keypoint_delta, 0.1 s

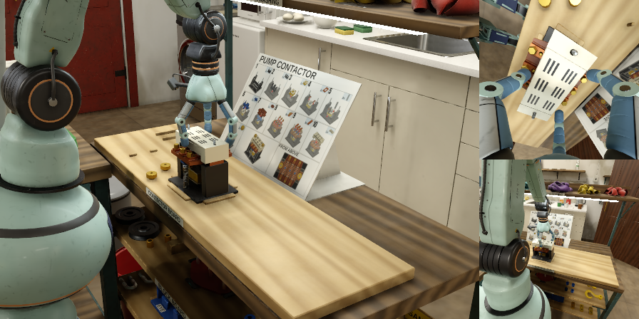R -73 440 1234, 1 100 0, 85 0 53, 97, tips 0 -57 146, 48 28 146, -48 28 146. Base. Camera 589, 0 37 93, 100 0 0

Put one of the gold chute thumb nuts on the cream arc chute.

R500497500504501502496501498t500502500i501501500m500500500
